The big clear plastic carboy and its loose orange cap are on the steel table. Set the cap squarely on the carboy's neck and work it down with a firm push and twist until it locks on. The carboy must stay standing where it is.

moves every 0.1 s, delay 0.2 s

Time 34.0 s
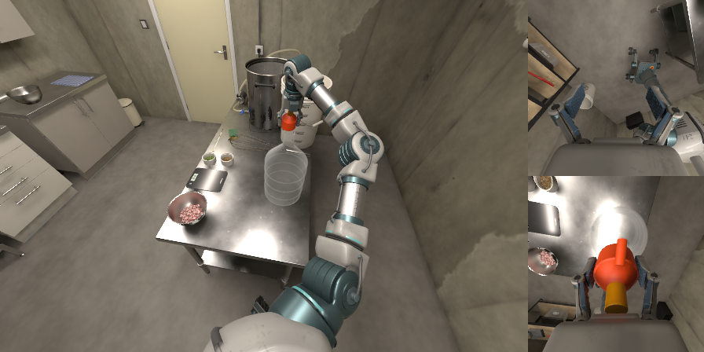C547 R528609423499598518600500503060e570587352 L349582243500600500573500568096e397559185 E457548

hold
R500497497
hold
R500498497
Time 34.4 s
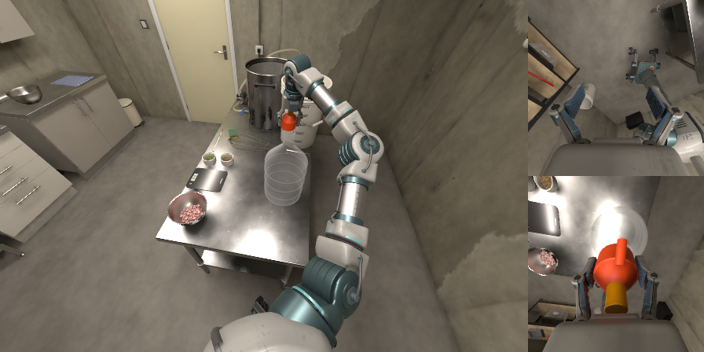C547 R528609423499598518600500503060e570587352 L349582243500600500573500568096e397559185 E457548

hold
hold
hold
R500500498
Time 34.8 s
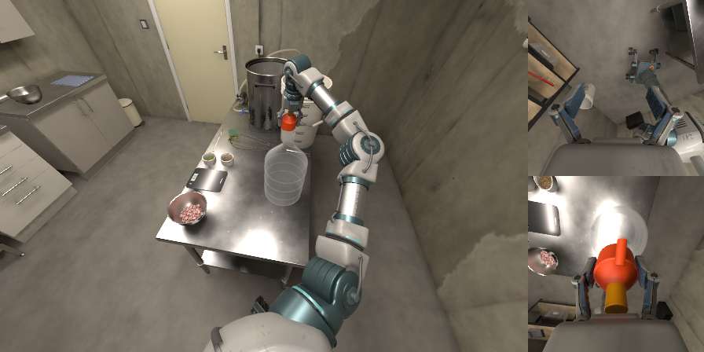C547 R528609423499598518600500503060e570587352 L349582243500600500573500568096e397559186 E457548

R501502498
R502504498
R503504498
R503503498500500499500
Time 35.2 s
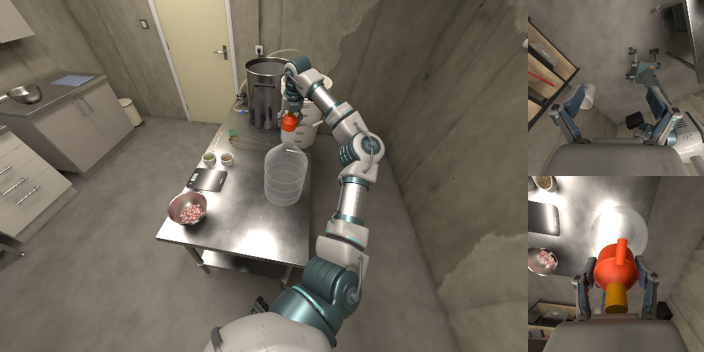C547 R528611423499598518600500503060e571588352 L349582243500600500573500568096e397559186 E457548

R503503497e501499499
R502503497
R502503497
R502504498
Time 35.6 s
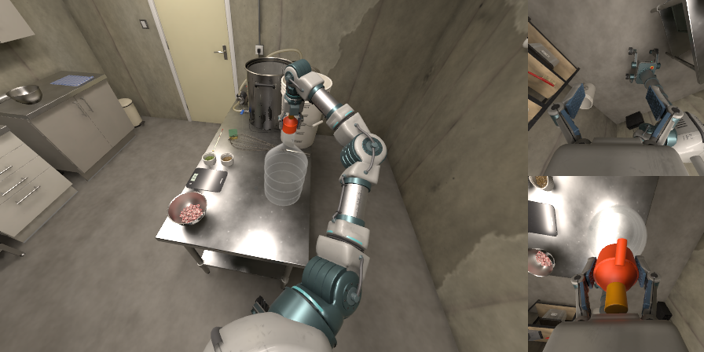C547 R530613422500598518600499503060e573589351 L349582243500600500573500568096e397559185 E457548

R502504498
R501503498
R500503498
R500503498
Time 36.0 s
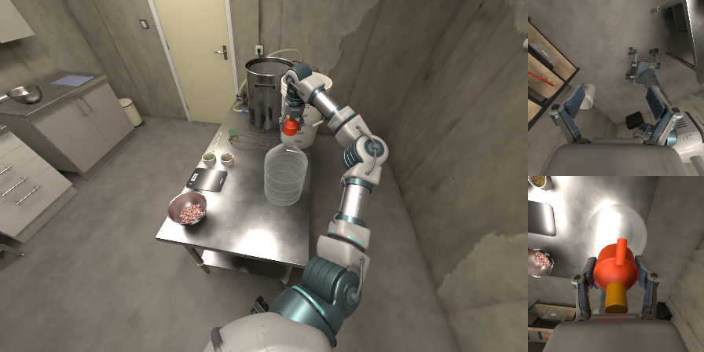C547 R530616422500598518600499503060e574590351 L349582243500600500573500568096e397559185 E457548

R500502498
R500500499
R500498501
R500498502
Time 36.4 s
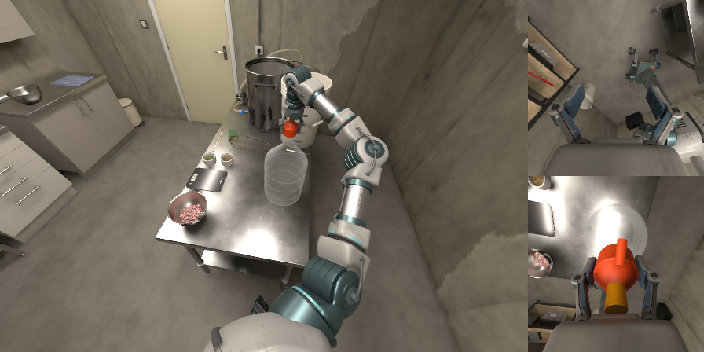C547 R530617422500598518600499503060e575591351 L349582243500600500573500568096e397559186 E457548

R500498501
R500500500500500499500
R500502500499500499500
R500503499497500500500
